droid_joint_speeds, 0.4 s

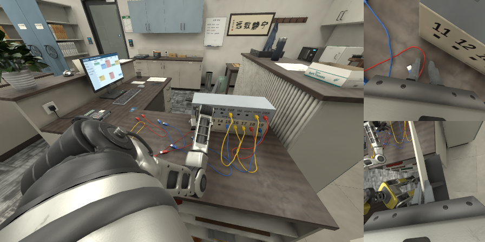R joints 131 65 -121 81 -42 88 -35, 452 -323 329, 4 58 -82, 77 -54 -35, 4. L joints 34 -2 36 87 -32 -90 20, 485 471 36, 19 38 -91, 88 -47 -1, 22. Torso joints 462. Base. Head 55 35. Camera 91 72 502, 47 67 -57, 82 -57 0

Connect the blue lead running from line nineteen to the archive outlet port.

[0.00, 0.00, 0.00, 0.00, 0.00, 0.00, 0.00, 1.00, -0.04, 0.01, 0.03, -0.10, 0.04, 0.12, 0.03, 0.80, 0.000, 0.000, 0.000, 0.000, 0.00, 0.00]
